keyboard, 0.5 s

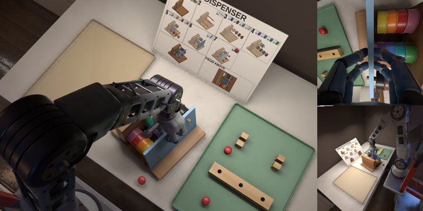R 30 986 303, 10 99 -10, -69 14 71, 3, tips 18 -9 145, 18 11 146, -18 11 146, -18 -9 146. Base. Camera 1124, -1 93 37, 100 1 0

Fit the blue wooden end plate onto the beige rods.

> a1 w2 i7 j6 x3 index 0 -1 -2 ring 0 0 1
